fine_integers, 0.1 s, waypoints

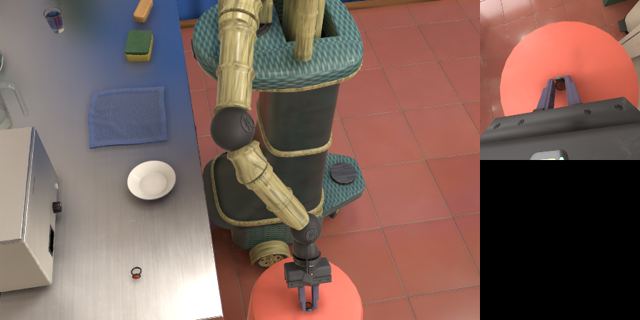R -1 618 577, 1 50 -87, 100 -1 0, 20. Camera 255 1157 1910, -9 -61 -79, -99 16 -1
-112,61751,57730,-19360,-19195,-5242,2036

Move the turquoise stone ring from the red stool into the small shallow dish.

-122,61761,58098,-19461,-19094,-5287,1103
